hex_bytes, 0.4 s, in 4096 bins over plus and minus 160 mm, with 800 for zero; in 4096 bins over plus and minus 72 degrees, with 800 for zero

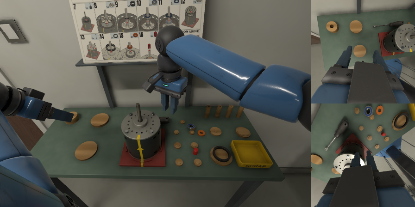R 33 338 384, 1 100 0, 82 -1 -57, 22. L -321 304 332, 19 82 54, 94 0 -34, 66. Base. Camera 1314, -3 64 77, 100 5 0

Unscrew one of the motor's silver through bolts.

72054788180B7FFA99C308008008008008008004C4800800800
